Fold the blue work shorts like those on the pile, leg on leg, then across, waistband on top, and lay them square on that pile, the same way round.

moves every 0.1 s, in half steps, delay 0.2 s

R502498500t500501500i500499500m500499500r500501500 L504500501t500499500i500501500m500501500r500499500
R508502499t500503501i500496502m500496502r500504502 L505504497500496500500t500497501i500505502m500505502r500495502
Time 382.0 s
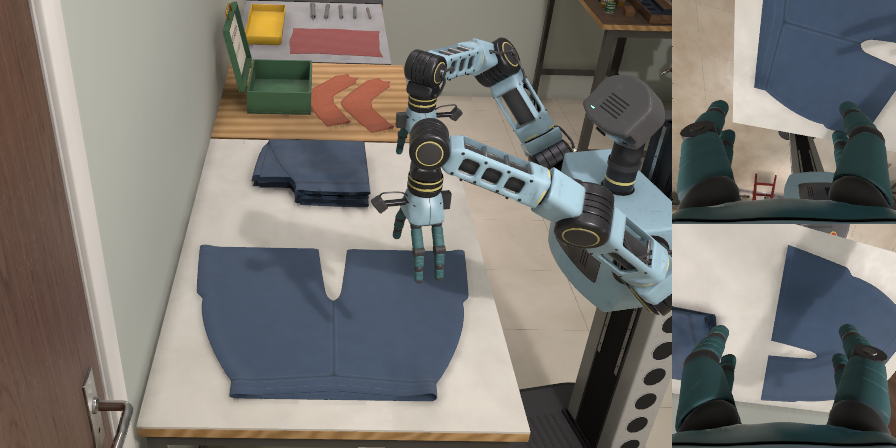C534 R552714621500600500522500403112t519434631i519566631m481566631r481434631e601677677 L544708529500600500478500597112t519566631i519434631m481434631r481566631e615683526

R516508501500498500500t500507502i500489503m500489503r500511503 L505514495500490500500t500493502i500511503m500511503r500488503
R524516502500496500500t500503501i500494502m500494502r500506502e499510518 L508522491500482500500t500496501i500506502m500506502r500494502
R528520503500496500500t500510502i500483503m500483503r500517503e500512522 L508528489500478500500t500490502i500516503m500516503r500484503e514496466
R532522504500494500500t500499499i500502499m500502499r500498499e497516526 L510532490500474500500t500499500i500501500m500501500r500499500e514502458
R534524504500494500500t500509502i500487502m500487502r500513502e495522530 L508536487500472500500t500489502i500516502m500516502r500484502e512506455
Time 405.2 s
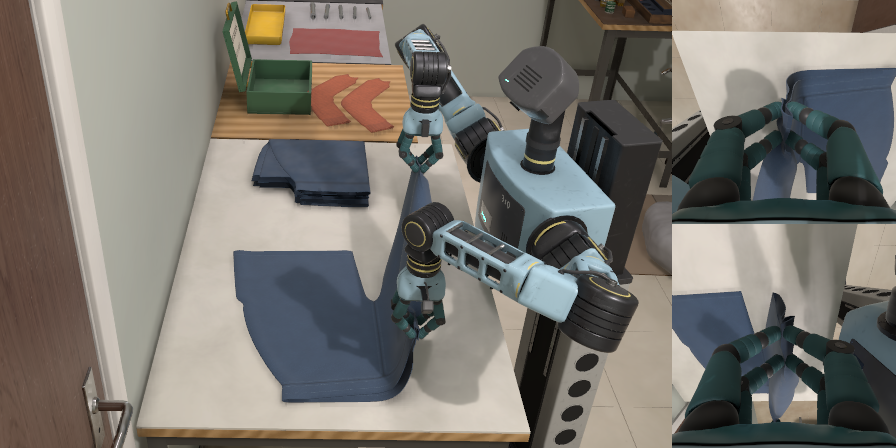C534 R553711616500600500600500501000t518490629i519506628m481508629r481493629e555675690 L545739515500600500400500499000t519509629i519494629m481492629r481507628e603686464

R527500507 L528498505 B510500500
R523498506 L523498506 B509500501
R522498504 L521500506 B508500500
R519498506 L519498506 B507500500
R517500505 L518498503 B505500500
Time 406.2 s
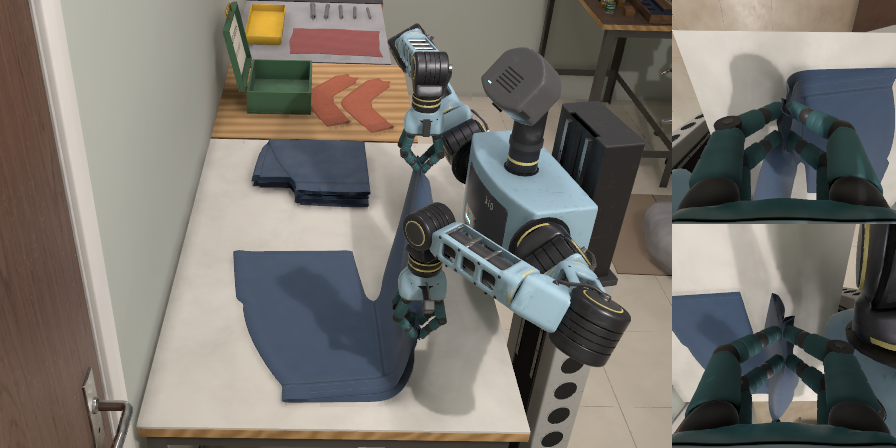C534 R553711616500600500600500501000t518490629i519506628m481508629r481493629e551675690 L546739515500600500400500499000t519509629i519494629m481492629r481507628e600689461

hold
hold
hold
hold
hold
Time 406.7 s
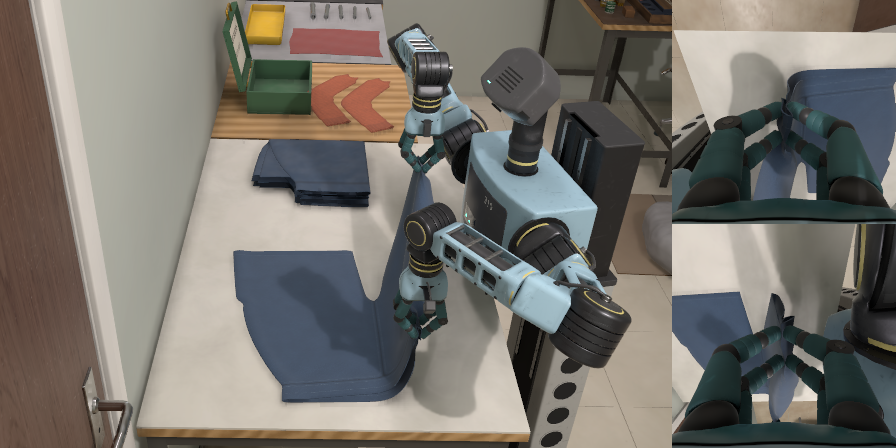C534 R553711616500600500600500501000t518490629i519506628m481508629r481493629e552675690 L546739515500600500400500499000t519509629i519494628m481492629r481507628e600689461

hold
hold
hold
hold
R488494500500496500500 L494496501500496498500
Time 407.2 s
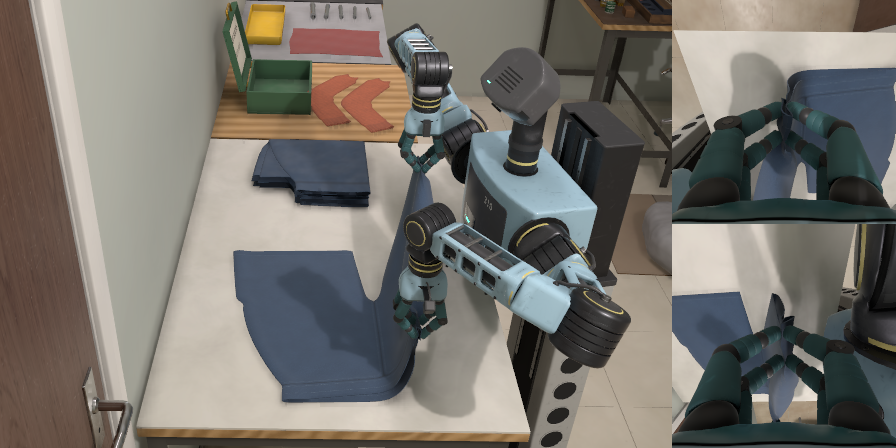C534 R553711616500600500600500501000t518490629i519506628m481508629r481493629e552675690 L546739515500600500400500499000t519509629i519494628m481492629r481507628e600689461

R471490501500492498500 L488494500498492498500
R455488500498492498500 L480492500499492496500
R447488501498494498500 L474492499499494494500
R441488500498498498500 L470492499501498492500
R437488499500500498500 L468494498501500492500
R431490500500500498500 L468494498501500492500
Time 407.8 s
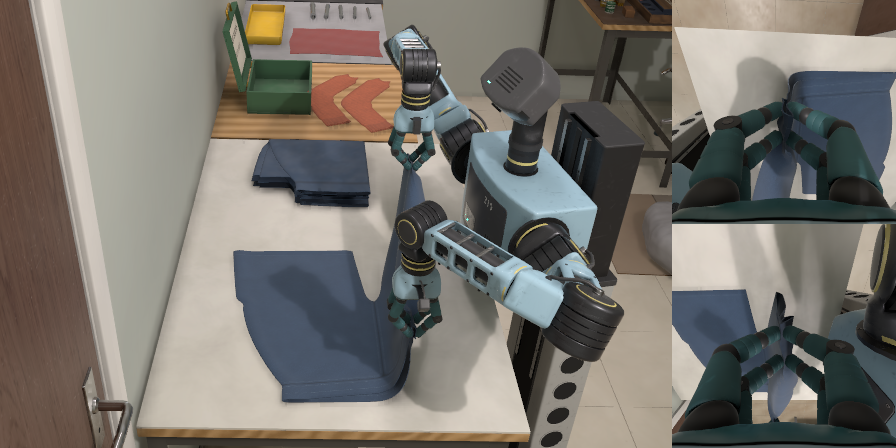C534 R546709616502600500600498505000t518490629i519506628m481508629r481493629e548676689 L543738515504600500400504495000t519509629i519494629m481492629r481507628e595686463

R425492499500500498500 L464496498499500492500
R419496500500500498500e479498482 L462496497499500492500
R415500499500500498500 L460498499500500490500
R413506498500500498500 L458502498500500490500
R411510498500500498500 L456506498500500490500
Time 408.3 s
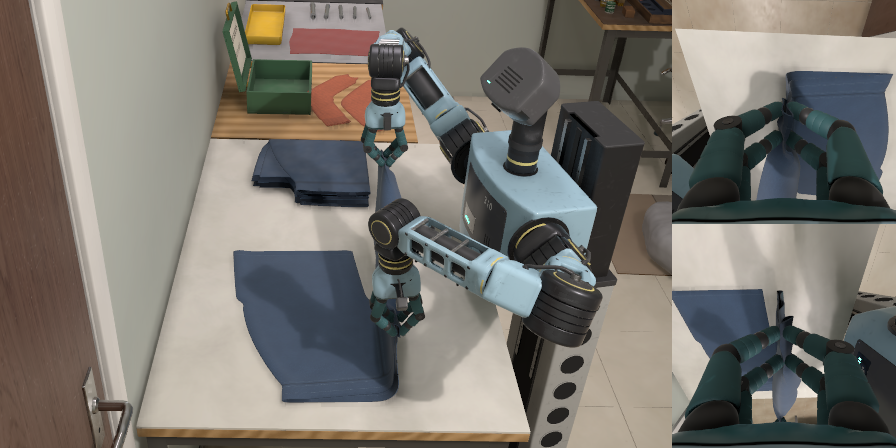C534 R530708615505600500600495505000t518490629i519506628m481508629r481493629e544677686 L535737514511599500401511495000t519509629i519493629m481492629r481507628e587683466

R411516498500500498500 L454508496500500490500
R409520498500500498500 L454510496500500490500
R409526496500500498500 L454512498502500488500e450494532
R411530496500500498500 L452514497502500488500
R413536497500500498500e470506466 L452518497500500488500
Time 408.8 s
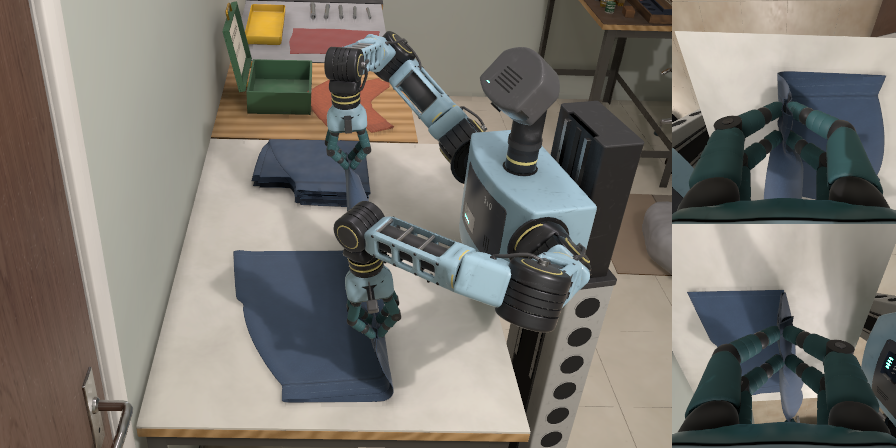C534 R511711615509600500599491505000t518490629i519506628m481508629r481493629e537678680 L525738513520598501402520495000t519509629i519493629m481492629r481507628e577681471

R415542497500502498500e470508466 L454520498500500490500
R417548497500502498500e468512464 L456524498500500490500
R419552498500500498500e466516463 L458528498500500490500
R423556496498500498500 L458530498500500490500
R427560497498500498500 L462532499500500490500
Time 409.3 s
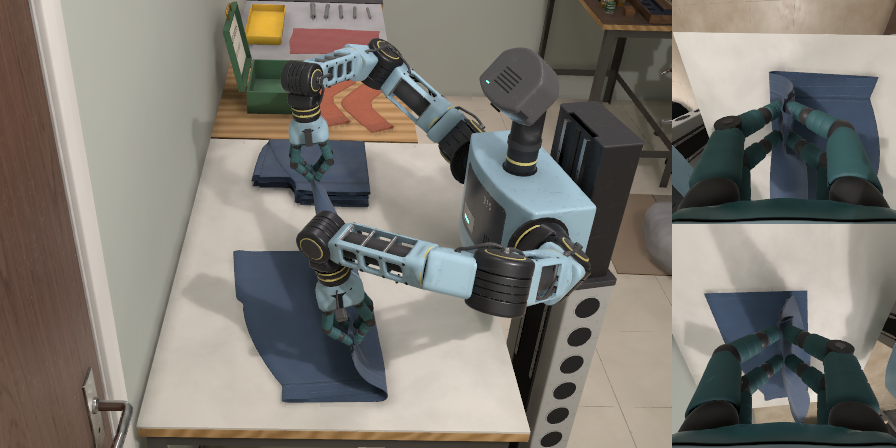C534 R491720614513599501599487505000t518490629i519506628m481508629r481493629e530680673 L514743513530595502405530495000t519509629i519493629m481491629r481507628e566683479

R436564496500500498500 L464534498500500490500
R440566497500500498500 L468534498500500490500
R446568496500500498500 L470536497500500490500
R450570497500500498500 L472536497500500490500
R456568498500500498500 L476536498500500490500
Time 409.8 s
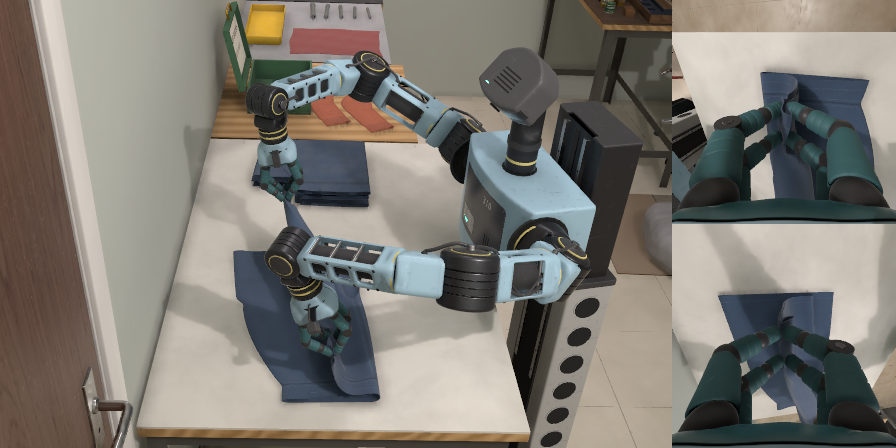C534 R477733613516599501599484505000t518490629i519507628m481508629r481493629e523686665 L506750513537593502407537495000t519509628i519493629m481491629r481507628e556688486

R462568499500500498500 L478536500500500490500
R468566498500500498500 L482534499501500492500
R472564499 L484532499501500492500
R476560498500502498500 L486530498499500492500
R480556498 L490530498499500492500
